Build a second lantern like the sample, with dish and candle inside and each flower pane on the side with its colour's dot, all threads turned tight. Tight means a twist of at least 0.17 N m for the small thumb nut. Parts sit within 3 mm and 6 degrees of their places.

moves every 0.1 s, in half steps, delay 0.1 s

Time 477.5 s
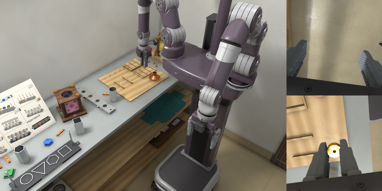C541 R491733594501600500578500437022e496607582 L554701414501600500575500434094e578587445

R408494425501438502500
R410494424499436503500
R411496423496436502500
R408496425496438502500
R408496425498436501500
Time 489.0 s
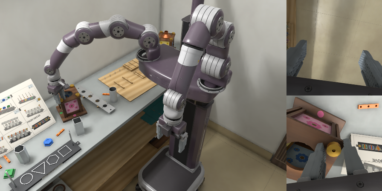C541 R373743522500600500481500402033e425639528 L522701409501600501575500434094e547587441

R503496501501384502500
R502498499500384500500
R502498499500386500500
R503498501500386500500
R503498501501386502500
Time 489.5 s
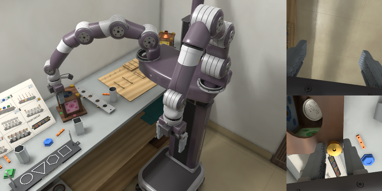C541 R373743522500600499579500439033e425639528 L522701409501600501575500434094e547587441

R503496501501386502500
R504496500500386500500
R504498500500386500500
R503498501501384502500
R502496499501386502500
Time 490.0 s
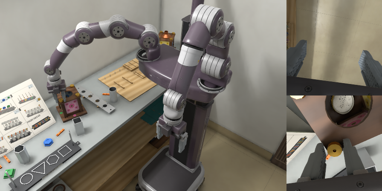C541 R373743522500600500590500544033e426639528 L522701409501600501575500434094e547587441

R502496499501386502500
R503498501500386500500
R503498501500394500500
R503498501500436500500
R503498501500476500500
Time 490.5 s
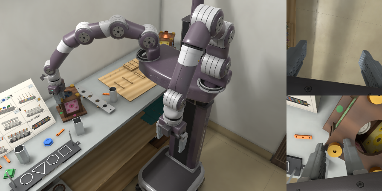C541 R373743522500600500518500598033e425639528 L522701409501600501575500434094e547587441

hold
hold
R504496498501552502467
R504496498501600502500
R504496498498616501500
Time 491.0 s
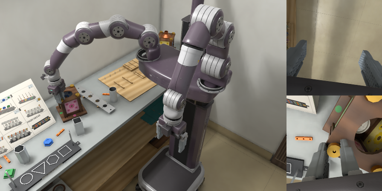C541 R373743522500600500550500586022e426639527 L522701409501600501575500434094e547587441

R502496499498618501500
R502496499500618500500
R502496499500618500500
R502496499498616501500
R501496497498616501500
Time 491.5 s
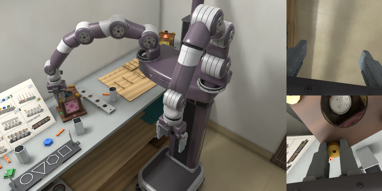C541 R374743522500600500600500492022e426639528 L522701409501600501575500434094e547587441

R501496497498618501500
R499496498498616501500
R499496498498616501500
R500496500498616501500
R503496501500614500500
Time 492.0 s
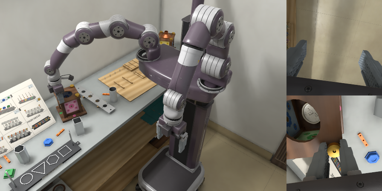C541 R374743522500600500536500407022e426639527 L522701409501600501575500434094e547587441

R503496501500616500500
R503496501498616501500
R503496501498616501500
R503496501500616500500
R503498501500618500500
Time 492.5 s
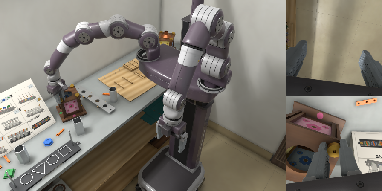C541 R373743522500600500432500426022e426639527 L522701409501600501575500434094e547587441

R504496503498616501500
R504496503498614501500
R505498502500618500500
R505498502500618500500
R505498502500616500500
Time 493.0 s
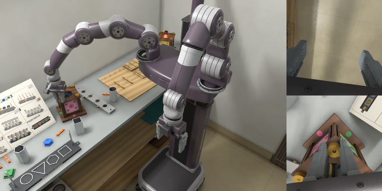C541 R373743522499600500404500530022e426639527 L522701409501600501575500434094e547587441

R505498502500614500500
R505498502500616500500
R505498502500608500500
R507498501500566500500
R507498501500522500500
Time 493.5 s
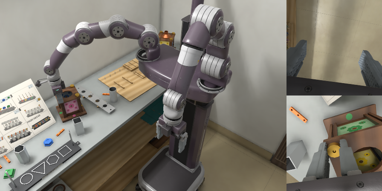C541 R373743522499600500468500595022e426639528 L522701409501600501575500434094e547587441

hold
hold
R507498501500492500511
R507498501500478500500
R504498500500442500500
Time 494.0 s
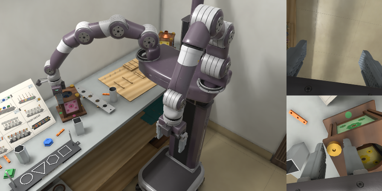C541 R373743522499600500463500593033e426639528 L522701409501600501575500434094e547587441

R503498501500404500500
R503498501500386500500
R503498501501384502500
R502498499501384502500
R502496499500386500500
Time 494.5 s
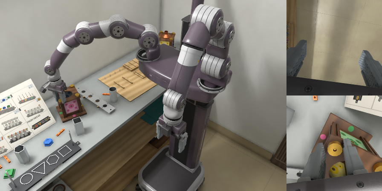C541 R373743522499600500401499516033e426639528 L522701409501600501575500434094e547587441

R504496500500386500500
R503498501500386500500
R503498501500384500500
R503498501500386500500
R503496501501386502500
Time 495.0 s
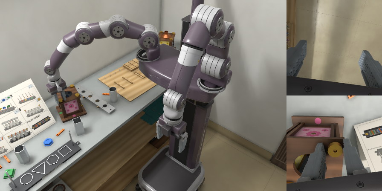C541 R373743522500600499441499419033e426639528 L522701409501600501575500434094e547587441

R504496500501386502500
R504496500502386499500
R503498501502386499500
R502498499500384500500
R502498499500384500500
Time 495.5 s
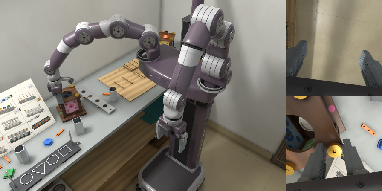C541 R373743522500600500546500411033e426639528 L522701409501600501575500434094e547587441

R503498501501386502500
R504496500501386502500
R504496500500386500500
R503498501500386500500
R503498501500384500500
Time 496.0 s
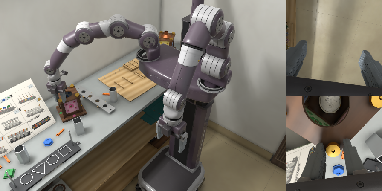C541 R374743522500600500600500501033e426639528 L522701409501600501575500434094e547587441

R503498501501384502500
R502496499501386502500
R502496499500384500500
R503498501500386500500
R503498501501392502500
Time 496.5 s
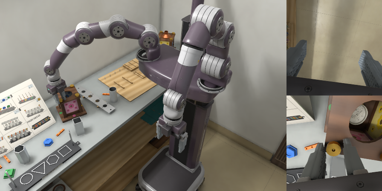C541 R373743522500600500544500590033e426639528 L522701409501600501575500434094e547587441

R503496501501434502500
R504496500500478500500
hold
hold
R503498501500550500467
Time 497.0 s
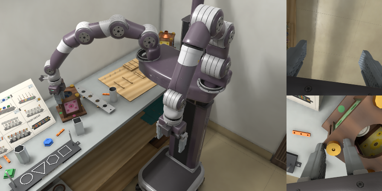C541 R374743522500600500515500599033e426639527 L522701409501600501575500434094e547587441

R503498501500600500500
R503498501500614500500
R504498503500616500500
R504498503498618501500
R504498505498618501500
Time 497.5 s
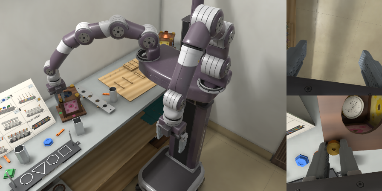C541 R373743522499600500593501536022e426639527 L522701409501600501575500434094e547587441

R504498505499616498500
R506500504499616498500
R504500505500616500500
R504500505500618500500
R506500504499618498500
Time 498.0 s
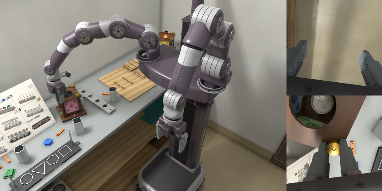C541 R373742522499600500574501433022e426639528 L522701409501600501575500434094e547587441

R506500504499618498500
R506500504499616498500
R504498505500618500500
R504498503500618500500
R504498503500618500500
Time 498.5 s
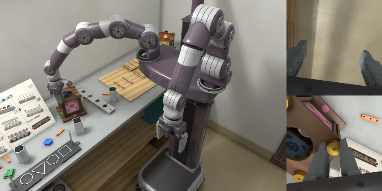C541 R373743522500600500471500404022e426639527 L522701409501600501575500434094e547587441

R504498500498616501500
R504498500498616501500
R502498499498616501500
R502498499498616501500
R501498497498616501500
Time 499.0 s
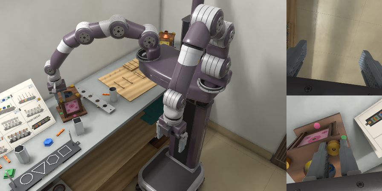C541 R374743523500600500401500484022e426639528 L523701409501600501575500434094e547587441

R499498498498616501500
R499498498498616501500
R499498498498618501500
R500498500500618500500
R500498500500606500500
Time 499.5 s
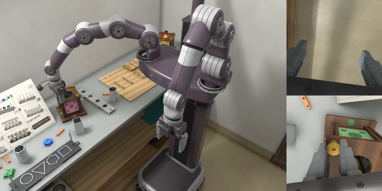C541 R374743522500600500443500582022e426639527 L523701409501600501575500434094e547587441

R499498503501566502500
hold
hold
hold
R503498501500500500500
hold
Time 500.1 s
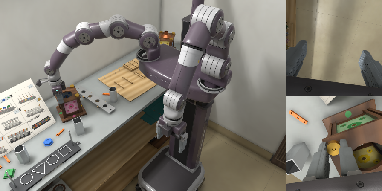C541 R374743522500600500469500595022e426639527 L523701409501600501575500434094e547587441

hold
hold
R502498504500492500511
R500498504500478500500
R501498502500442500500
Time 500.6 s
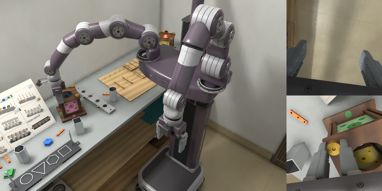C541 R374743522500600500465500594033e426639528 L522701409501600501575500434094e547587441

R503496501501404502500
R503496501501386502500
R502496499500386500500
R504498498500386500500
R503498501500386500500
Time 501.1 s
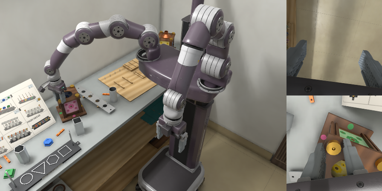C541 R373743522499600500404499527033e426639527 L522701409501600501575500434094e547587441

R503498501500386500500
R503498501500386500500
R504496500500386500500
R504496500500386500500
R503498501500384500500
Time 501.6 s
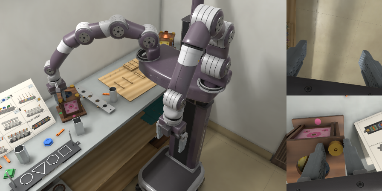C541 R373743522499600500433499426033e426639528 L522701409501600501575500434094e547587441

R503498501500386500500
R502496499501386502500
R502496499501384502500
R504498500502388499500
R504498500502386499500
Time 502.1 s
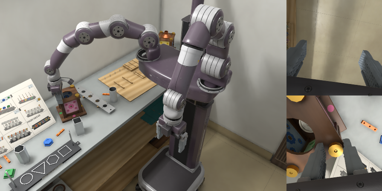C541 R373743522499600500537500407033e426639528 L522701409501600501575500434094e547587441

R503498501500386500500
R503496501500384500500
R503496501501384502500
R502498499501384502500
R503498501500386500500
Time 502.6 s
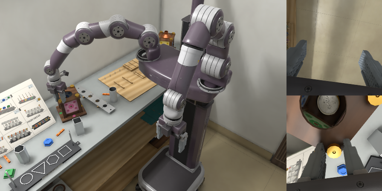C541 R373743522499600500600501491033e426639527 L522701409501600501575500434094e547587441

R503498501500388500500
R503496501500386500500
R502496499501386502500
R502498499501386502500
R504498500500392500500
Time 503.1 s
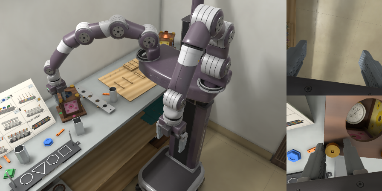C541 R373743522499600500553500585033e426639527 L522701409501600501575500434094e547587441

R504496500500434500500
R503496501
R503498501500498500500
hold
hold
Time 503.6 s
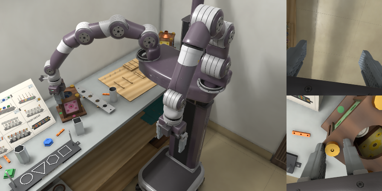C541 R373743522500600500515500599033e426639527 L522701409501600501575500434094e547587441

R502496499498550501467
R502496499498600501500
R504498503500616500500
R504498503500616500500
R506498504500618500500
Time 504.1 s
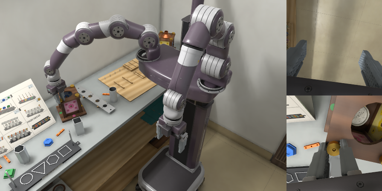C541 R373743522499600500575501566022e426639528 L522701409501600501575500434094e547587441

R506498504499618498500
R506498504499618498500
R504498505500616500500
R504500505499616498500
R505500502499616498500
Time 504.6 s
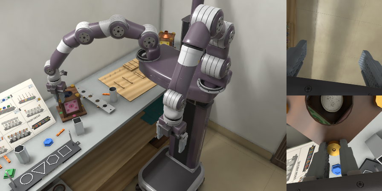C541 R373743522499600500592501460022e426639528 L522701409501600501575500434094e547587441

R506500504499616498500
R504498505499616498500
R504498505499618498500
R504498503500618500500
R505498502500616500500
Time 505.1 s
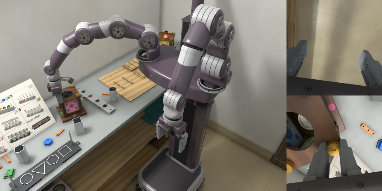C541 R373743522499600500504500400022e426639527 L522701409501600501575500434094e547587441

R505498502498614501500
R504498503498616501500
R503498501497616499500
R503498501498618501500
R503496501498616501500
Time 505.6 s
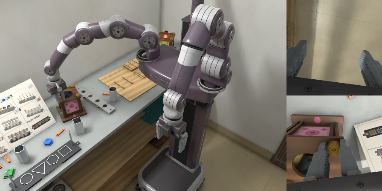C541 R373743522500600500412500452022e426639528 L522701409501600501575500434094e547587441

R503496501500616500500
R502498499500616500500
R502496499500616500500
R500496500500614500500
R500496500500618500500
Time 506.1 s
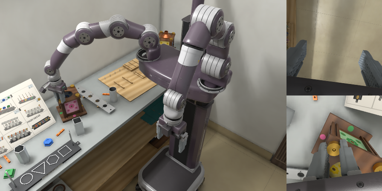C541 R374743522500600500418500558022e426639528 L522701409501600501575500434094e547587441

R501498502498608501500
R503496501498566501500
R503496501500522500500
hold
hold
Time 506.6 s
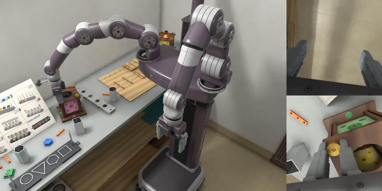C541 R373743522500600500469500595022e426639528 L522701409501600501575500434094e547587441

R504496503500492500511
R504496503500478500500
R504498500500442500500
R504498498501404502500
R504498498501390502500
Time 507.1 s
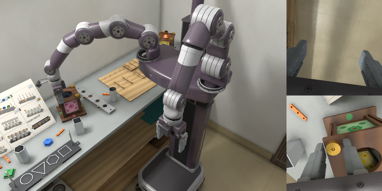C541 R373743522499600500440500580033e426639528 L522701409501600501575500434094e547587441

R503498501500386500500
R503498501500384500500
R503498501500384500500
R504498500500386500500
R504496500501386502500
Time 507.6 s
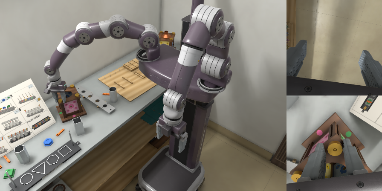C541 R373743522500600499401500483033e426639528 L522701409501600501575500434094e547587441

R503496501501384502500
R503498501500384500500
R503498501502386499500
R502498499503386501500
R502498499500384500500
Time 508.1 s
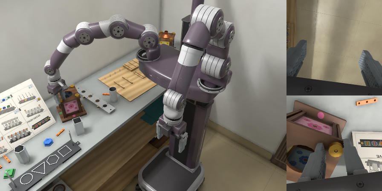C541 R373743522499600500471500404033e426639527 L522701409501600501575500434094e547587441

R504496500500384500500
R504496500500386500500
R503496501500386500500
R503498501501386502500
R503498501501386502500
